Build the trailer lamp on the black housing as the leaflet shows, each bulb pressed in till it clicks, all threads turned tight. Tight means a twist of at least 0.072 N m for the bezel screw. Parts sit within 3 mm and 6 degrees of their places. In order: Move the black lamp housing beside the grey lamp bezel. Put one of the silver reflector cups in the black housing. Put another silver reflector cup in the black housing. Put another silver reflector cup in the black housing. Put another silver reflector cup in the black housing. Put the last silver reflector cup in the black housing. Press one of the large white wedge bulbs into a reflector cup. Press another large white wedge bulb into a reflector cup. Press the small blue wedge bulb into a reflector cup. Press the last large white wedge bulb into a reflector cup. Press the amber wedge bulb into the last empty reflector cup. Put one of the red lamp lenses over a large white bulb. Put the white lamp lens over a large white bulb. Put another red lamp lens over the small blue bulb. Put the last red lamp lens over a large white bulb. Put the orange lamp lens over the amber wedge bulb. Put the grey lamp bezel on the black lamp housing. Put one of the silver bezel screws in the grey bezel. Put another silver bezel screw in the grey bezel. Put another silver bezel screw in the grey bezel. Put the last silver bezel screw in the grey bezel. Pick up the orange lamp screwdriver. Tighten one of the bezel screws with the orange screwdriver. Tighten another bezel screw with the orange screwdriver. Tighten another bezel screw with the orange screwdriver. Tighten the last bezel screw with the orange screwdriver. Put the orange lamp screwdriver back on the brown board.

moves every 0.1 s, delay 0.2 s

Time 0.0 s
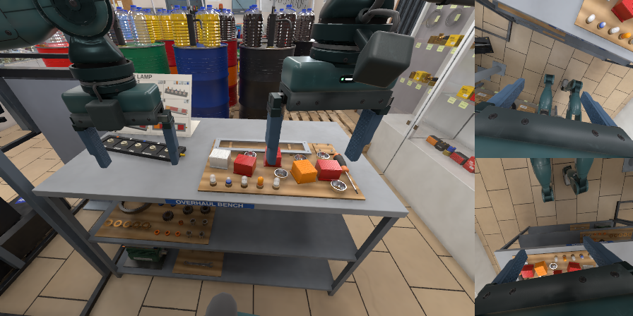C537 R528541305500600499400500493110e600499287 L458552316500600500600500506110e393508280 E496537

hold
R503500501500502500500 L496499500
R509499503500504500500 L491497500
R519497507500508500500 L480493500
R529496512500513500500 L469489500
R536495515500517500500 L461486499
R540495516500519500500e522509483 L456485499
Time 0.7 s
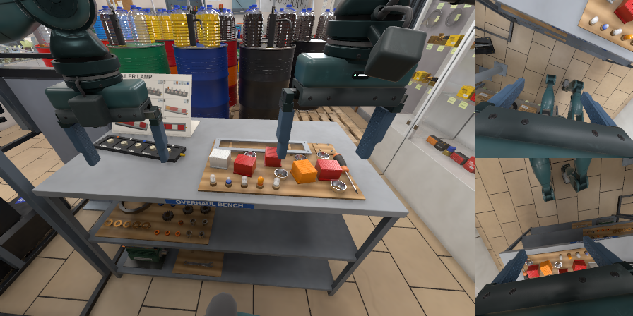C537 R538540309500600499400500508110e605501285 L448549316500600500600500506110e388510276 E496537

R541495516500519500500e520509483 L454484499
R541495516500519499500e518510485 L453484500500500500500
R541495516500519499500e516510487 L453484500e486501476
R541495516501519499500e514509488 L454484500e490494474
R541495516501518500500e512509489 L456485499500500500500e492494477
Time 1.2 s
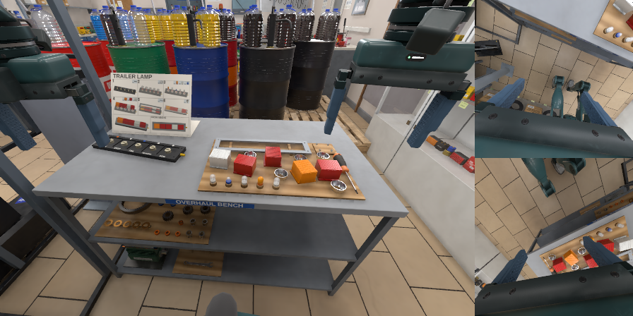C537 R557537317500600499408500539110e616507276 L425541316500600500600500506110e379513263 E496537

R541495516500518500500e510508491 L458486499e495495481
R539495516500518499500e507503490 L466489500500500500500e497494485
R538495515500518499500e505499490 L478493500e500493490
R531496512500514499500e503499493 L489496500e501495494
R521498508500510500500e502500496 L496498500
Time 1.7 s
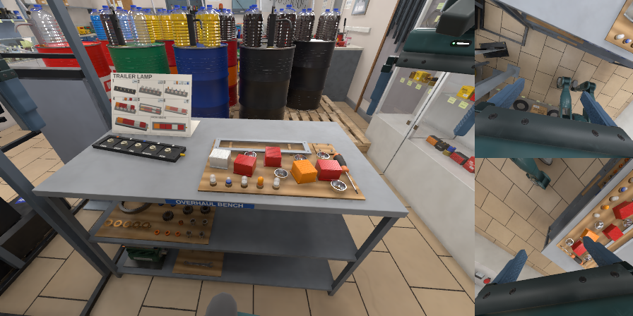C537 R580534326500600499429500570110e620510271 L405534316501600500600500506110e376510254 E496537

R511499505501505500500
R504499502501502499500
hold
hold
hold
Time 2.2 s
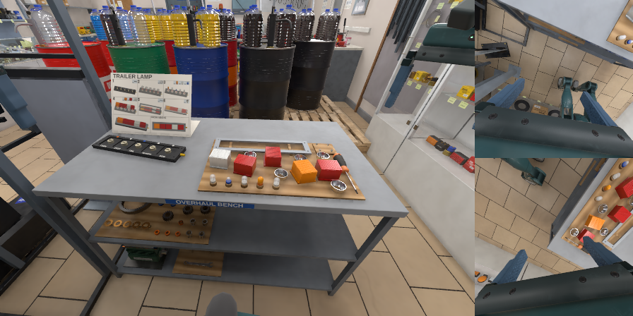C537 R585534328500600500434500575110e621510270 L405534316500600500600500506110e376509253 E496537

B501500502
B503500509
B506499518
B510498527
B513498536
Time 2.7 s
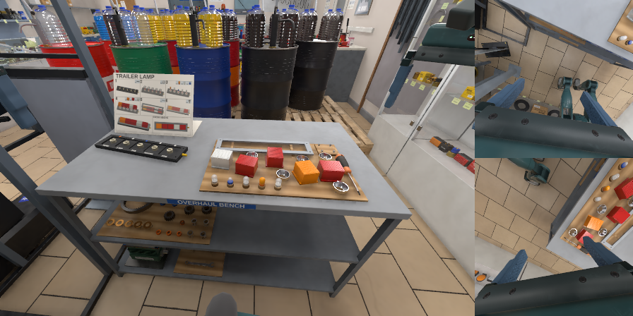C537 R584534328500600500433500575110e621510268 L405534316500600500600500506110e376509254 E496537

B516498544
B518498552
B521498558
B523498564
B525498570
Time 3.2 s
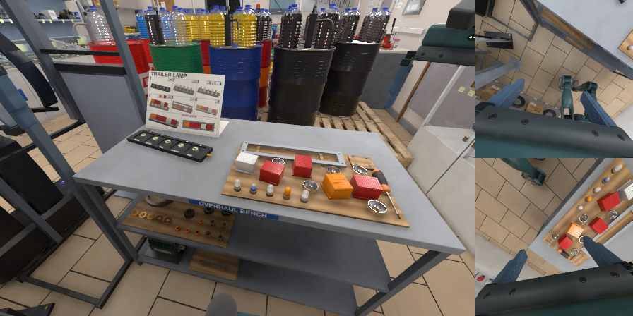C537 R584534328500600500433500575110e621510270 L405534316500600500600500506110e376509253 E496537

B527497575
B528497578
B529498580
B529498582
B529498583
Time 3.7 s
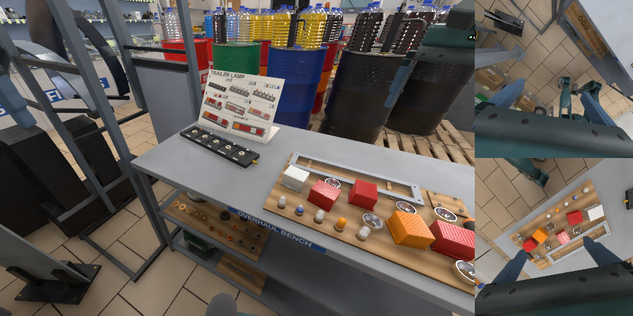C537 R584534328500600500433500575110e622510264 L405534316500600500600500506110e377509255 E496537

B529497583
L500500500 B529497581
B528497578
B527498575
B525498571
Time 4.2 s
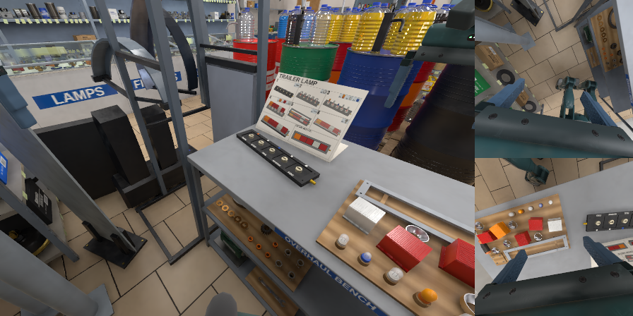C537 R584534328500600500433500575110e622510265 L405534316500600500600500506110e377509255 E496537

B523498565
B521498559
B519498552
B516498545
B513498537
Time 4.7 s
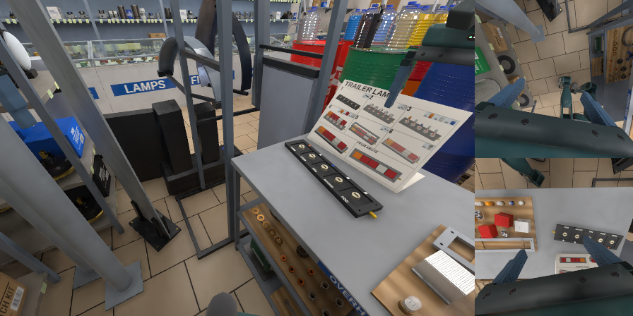C537 R584534328500600500433500575110e621510270 L405534316500600500600500506110e376509253 E496537

B510498529
B507499520
B504500510
hold
hold
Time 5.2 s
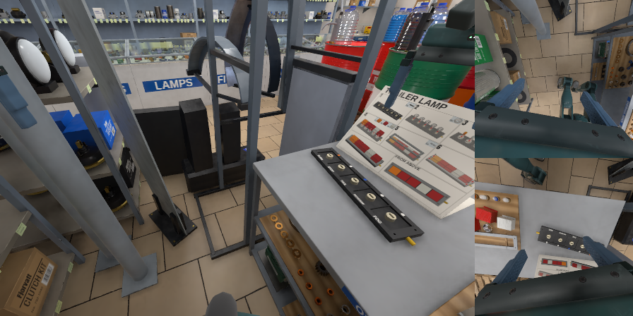C537 R585534328500600500433500575110e621510270 L405534316500600500600500506110e376509253 E496537

hold
hold
hold
E492500
E468501
E435502
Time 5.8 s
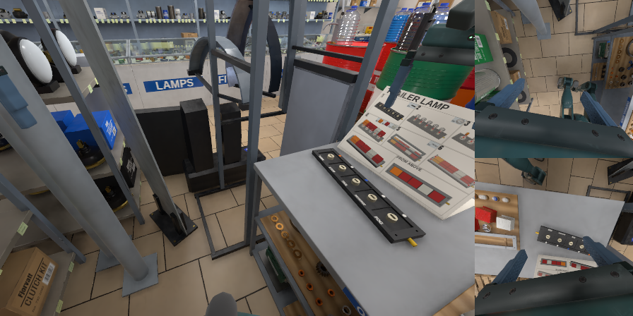C537 R583534329500600500432500573110e620510272 L404534315500600500600500508110e376509251 E495537

E405503
E390503
E396503
E421502
hold
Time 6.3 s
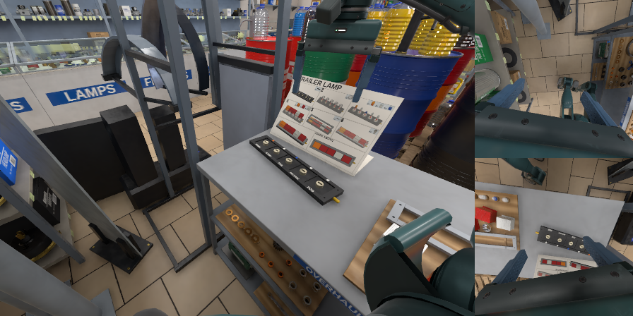C537 R526533356500600500406500533110e586509323 L375533259500600500584500554110e380509190 E467537

hold
hold
hold
hold
hold
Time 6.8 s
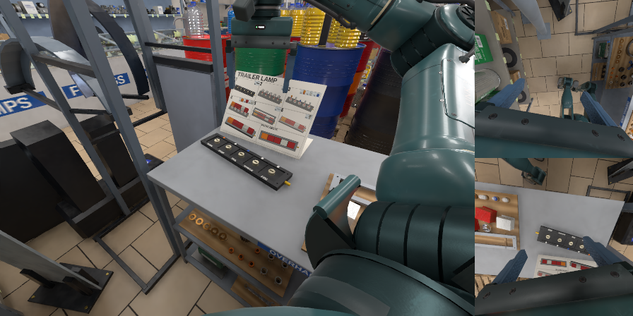C538 R512533358500600500403500522110e575509332 L372533245500600500578500563110e385509177 E461538

hold
R500503502500503500500
R499507505500506500500
R499512509500511500500
R498517512500515500500
R498520514500518500500
R498520514500519500500
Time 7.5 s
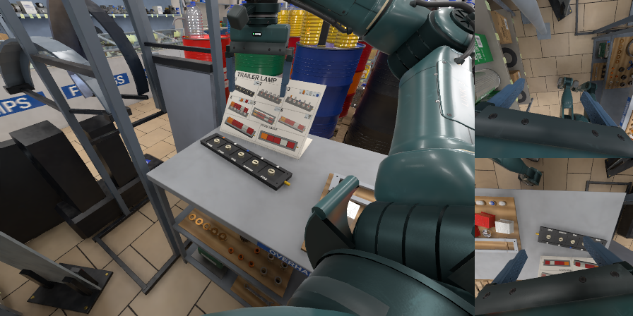C538 R512538362500600500407500537110e575511333 L372533245500600500578500563110e385509177 E461538

R498521514500519500500
R497521515500519500500
R498521515501519500500
R498521514501519500500e498502502
R498520514500519501500e497501502
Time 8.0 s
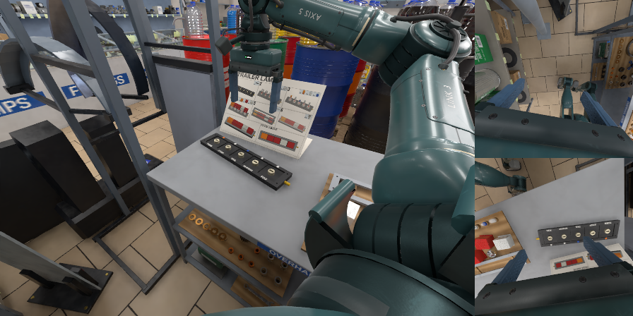C538 R510550369501600500426501567110e574514335 L372533245500600500578500563110e385509177 E461538

R497520515500519501500
R497521515500519500500
R498521515501519500500
R498521514501519500500
R498521514500519500500
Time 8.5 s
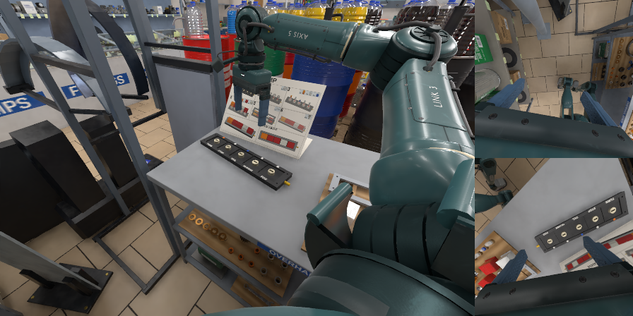C538 R509561377500600500455500589110e571516337 L372533245500600500578500563110e385509177 E461538

R498521514500519500500
R497520515501519500500
R497520515501519500500
R498521514500519501500
R498521514500519501500
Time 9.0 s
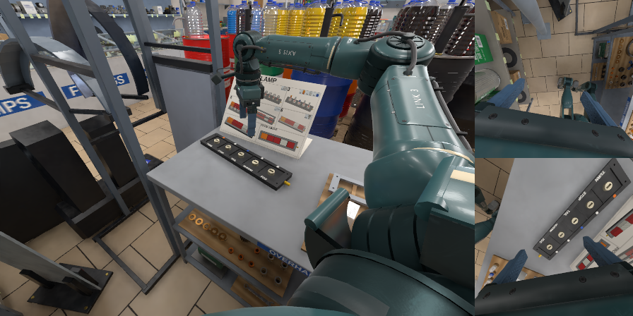C538 R508572385501600500489500599110e567518339 L372533245500600500578500563110e385509177 E461538

R498521514500519500500
R498520514501519500500
R498521515501519500500
R497521515500519500500
R497521514500519500500
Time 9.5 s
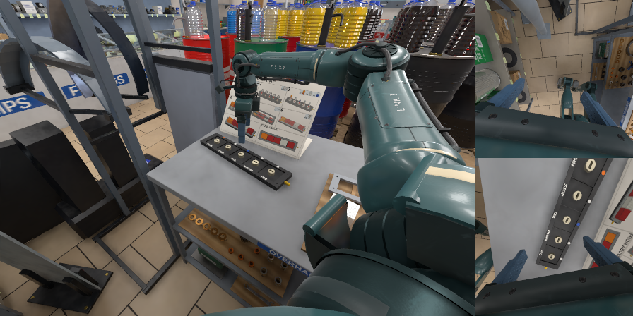C538 R506584394500600500529500596110e561522342 L372533245500600500578500563110e385509177 E461538

R497520514501519501500
R498520514501519500500
R498521514500518500500
R498523514500517500500
R498524511501514500500
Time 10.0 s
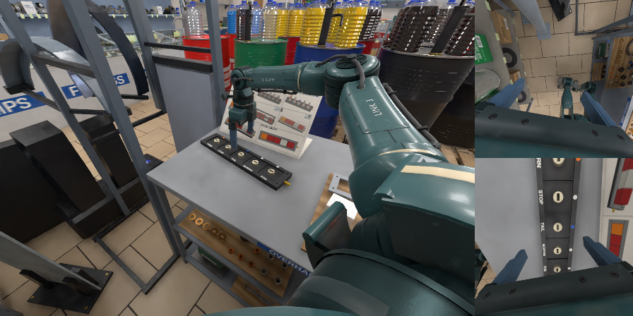C538 R505596401500600499560500580110e554527345 L372533245500600500578500563110e385509177 E461538

R499523507501510500500
R500516504
R500509502
R500504500500500500500
hold
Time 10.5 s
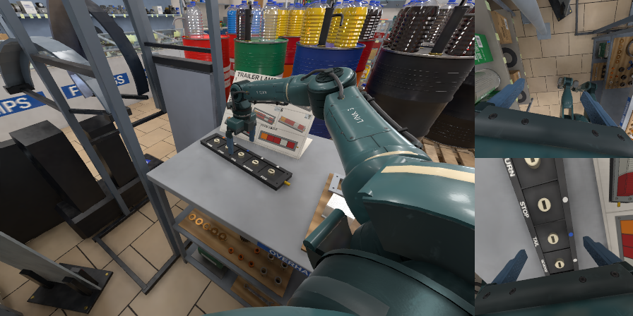C538 R505605404500600500569500572110e549532346 L372533245500600500578500563110e385509177 E461538

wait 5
R499505500
R499510500
R498517500500500501500
R498522501
R499522501
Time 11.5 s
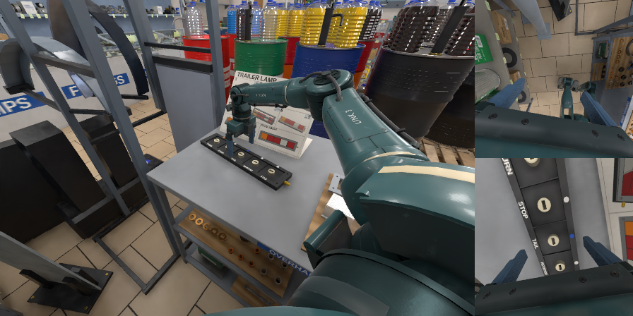C538 R504608404500600500570500572110e548534346 L372533245500600500578500563110e385509177 E461538

R500519500
R500513499
R500508500
hold
hold
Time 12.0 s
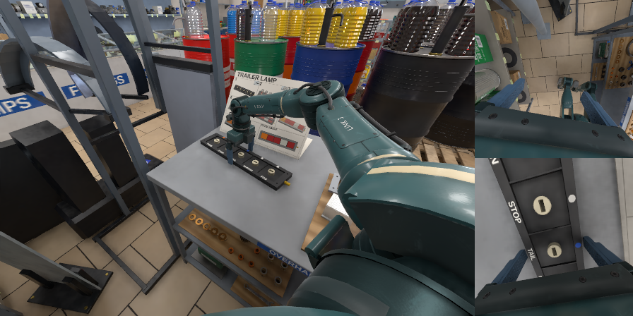C538 R504617404499600500570501572110e546539347 L372533245500600500578500563110e385509177 E461538

R500500500500500500460
R500500500500500500460
R500500500500500500460
R500500500500500500490
R500500500500500500490
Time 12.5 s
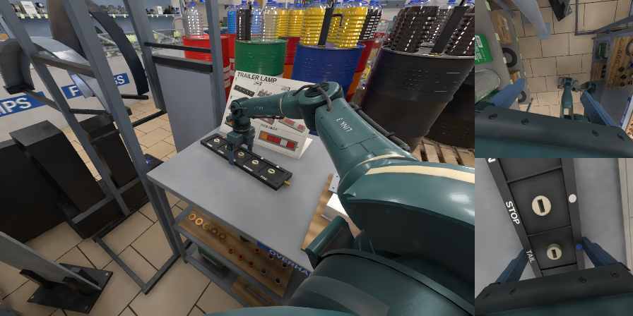C538 R504618404499600500570500572100e546539347 L372533245500600500578500563110e385509177 E461538

R500500500500500500490
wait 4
R500496500
R500490500
R500476500
R499462500
R499449500
R499444500
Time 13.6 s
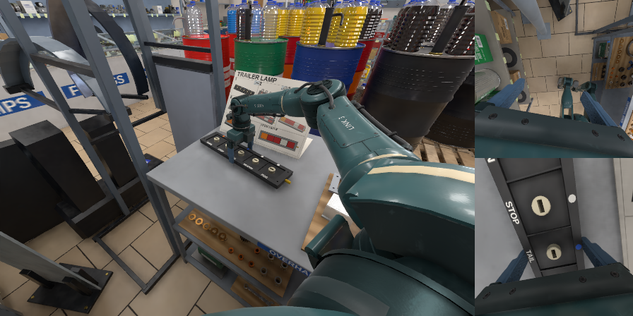C538 R504612404500600500570500572100e548535346 L372533245500600500578500563110e385509177 E461538

R500442500
R500443500
R500443500e498476495
R499443500e493476495
R499442500e491478494
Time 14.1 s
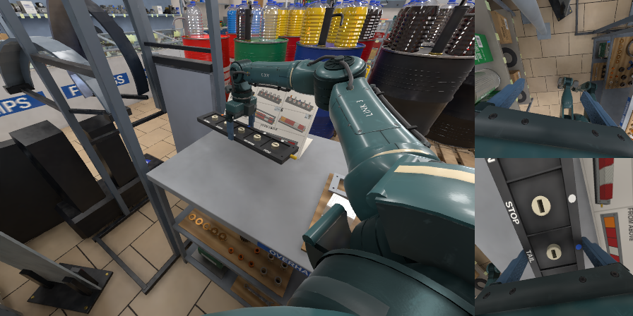C538 R504580404500600500569500572100e550523344 L372533245500600500578500563110e385509177 E461538

R499443499e488480494
R499445499e485481494
R500450500500501500500e481483493
R500462500
R500476499
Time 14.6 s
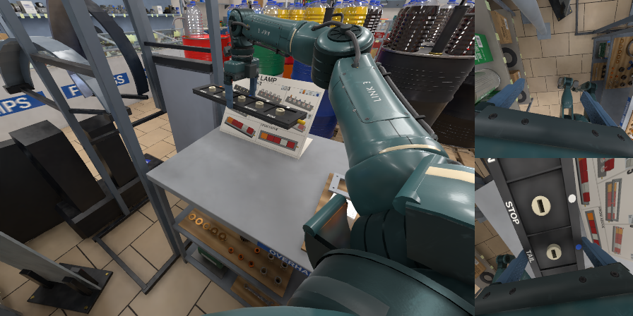C538 R504554404500600500569500572100e542512341 L372533245500600500578500563110e385509177 E461538

R500488500
R500494500
hold
hold
hold
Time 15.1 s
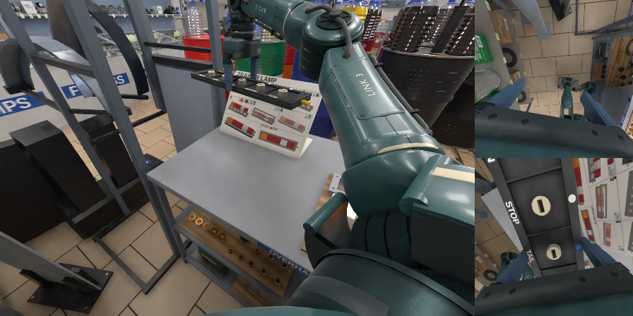C538 R504545404500600500570500572100e538510341 L372534245500600500578500563110e385509177 E461538

hold
R500498499
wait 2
B499500499
B492497496
B479492490
B464487484
B453483479
R502497498 B447481476
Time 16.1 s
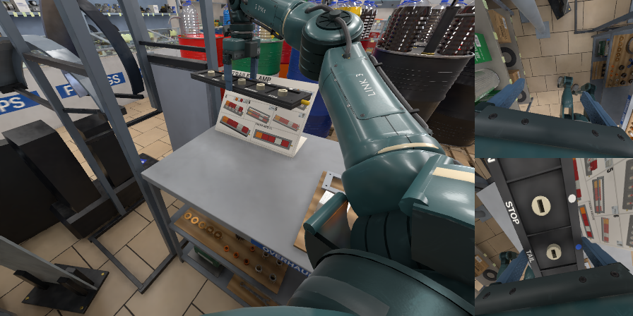C538 R504545404500600500570500572100e535510342 L372534245500600500578500563110e383509177 E461538

B447481476
B452483478
B462487482
B475491488
B489496495
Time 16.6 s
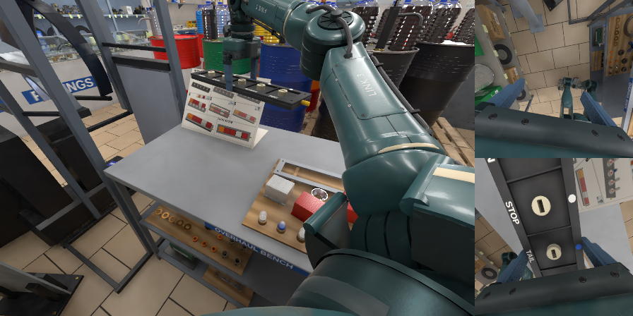C538 R504545404499600500570501572100e537510342 L372533245500600500578500563110e383509177 E461538

B491496496
B482490491
B467482484
B456476479
B450474476
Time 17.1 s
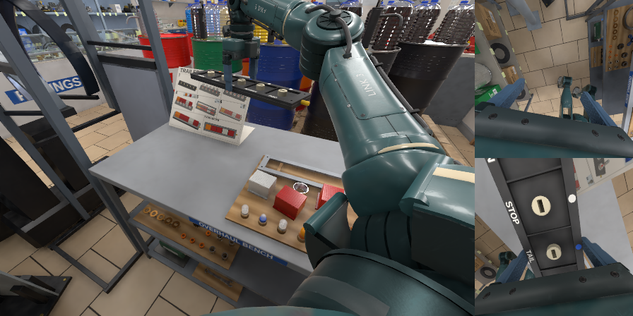C538 R504545404500600500570500572100e539510340 L372534245500600500578500563110e386509177 E461538

B449474476
B454477479
B464481483
B478488489
B492495495
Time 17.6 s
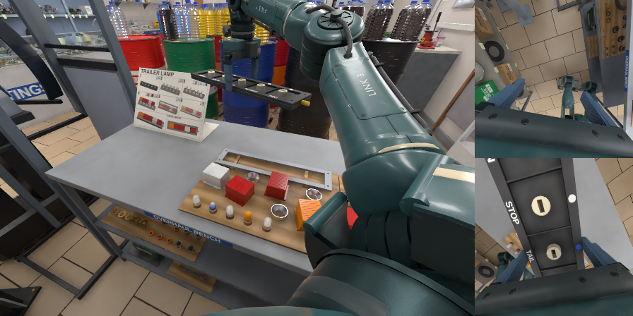C538 R504545404499600500570501572100e538510341 L372533245500600500578500563110e384509177 E461538

hold
hold
hold
hold
hold
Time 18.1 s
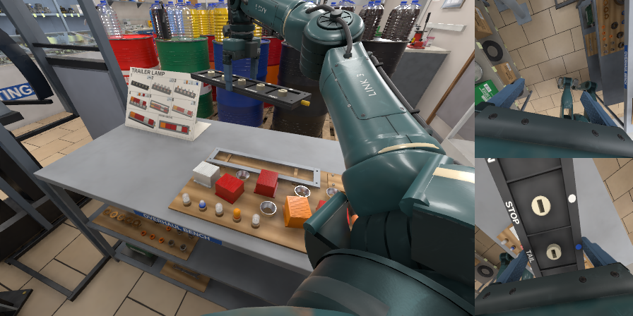C538 R504545404500600500570500572100e539510341 L372534245500600500578500563110e385509177 E461538

hold
E503500
E521498
E550494
E576492
E584491
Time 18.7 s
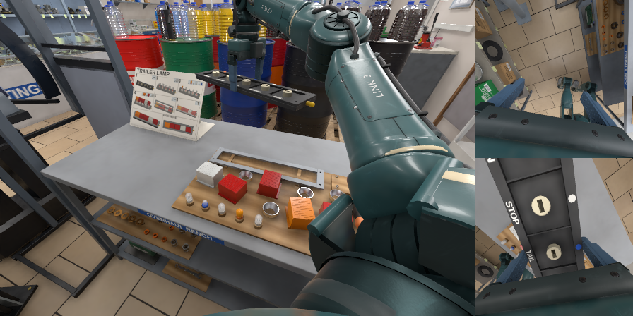C537 R524545402500600500578500563100e552511335 L375534260500600500584500553110e380509191 E468537

E569492
hold
hold
hold
hold
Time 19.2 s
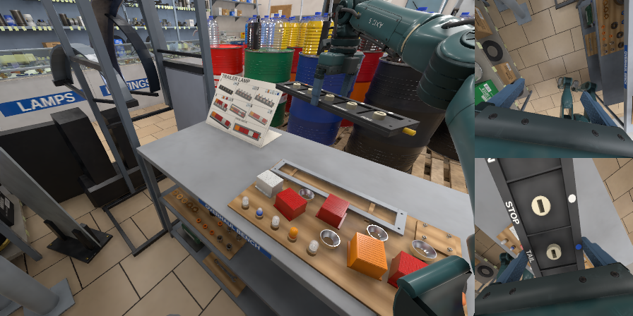C535 R571546389500600500592500539100e579511317 L388534293500600500596500528110e374510225 E484535

hold
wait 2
R505502497500499500500
R511507494500498500500
R523515490500497500500
R532522486500495500500
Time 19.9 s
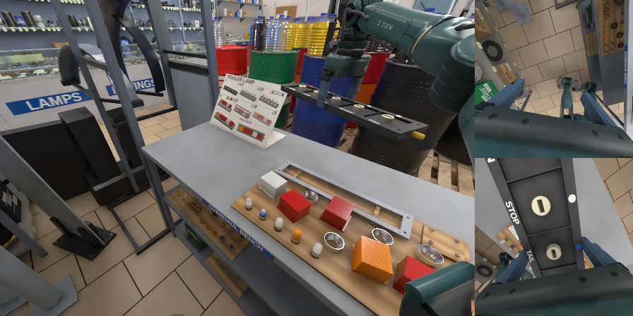C535 R575548387500600500592500540100e583512315 L389535294500600500596500527110e374510226 E484535

R539527482500494500500
R540529480500493500500
R541530480499493500500
R541530481499493500500
R541531480500493500500
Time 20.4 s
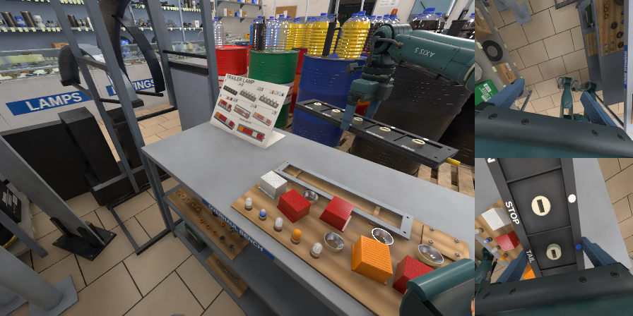C535 R594564378500600500586500551100e604519304 L389534294500600500596500527110e374510226 E484535

R542531480500493500500
R542530480499494499500
R541530481499494499500
R541530481500494500500
R542530480500493500500
